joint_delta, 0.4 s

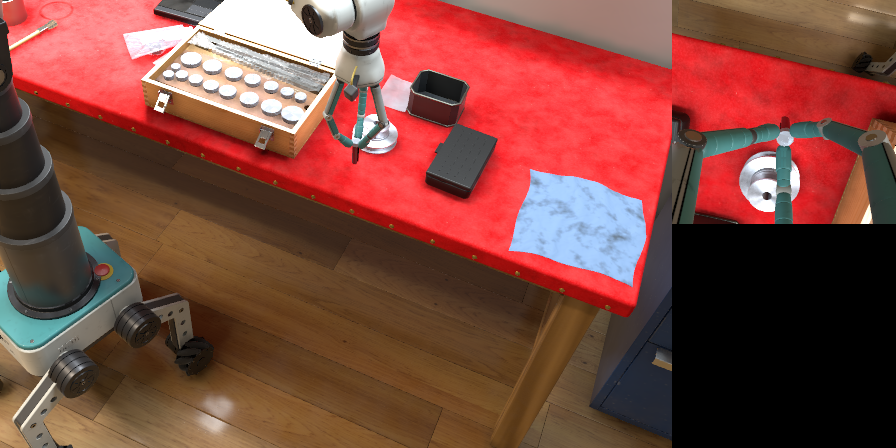R joints 82 -21 108 116 110 72 -9, 442 -457 80, 2 -5 -100, 0 100 -5, 13, tips 0 -12 199, 12 6 199, -12 7 199. Torso joints 413. Base. Camera -362 -1044 988, 52 40 -76, 66 -75 6

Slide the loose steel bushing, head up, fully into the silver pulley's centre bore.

R687457617551428323512487t500504499i494497498m506497498 T501 B500500500
